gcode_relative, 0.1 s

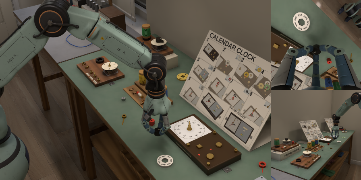R 464 -293 76, 0 -1 -100, -13 99 -1, 20, tips 0 -17 146, 17 10 146, -15 9 146. Camera -102 -1228 979, 38 74 -56, 87 -50 -6

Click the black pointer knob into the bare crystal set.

G91 G1 X3.1 Y22.7 Z10.6 A0.1 B0.0 C-1.6 S5.5
M100 (thumb) 0.0 1.6 -1.1
M100 (index) -2.0 -1.0 -1.5
M100 (middle) 1.8 -1.1 -1.4
